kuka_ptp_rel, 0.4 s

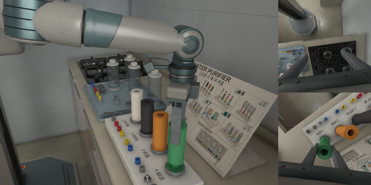R joints 87 76 -98 64 -86 80 -149, 529 -746 176, 0 0 -100, 67 74 0, 48. L joints 125 77 -92 127 -63 111 -125, 381 413 452, 0 0 -100, 0 100 0, 128. Torso joints 790. Base. Camera 239 -1180 532, 34 85 -40, 93 -38 -1

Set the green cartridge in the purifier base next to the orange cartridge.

R: PTP_REL {A1 -2.29, A2 -0.62, A3 -0.23, A4 -0.93, A5 0.74, A6 -2.38, A7 -0.45}
R: GRIP(41.9)
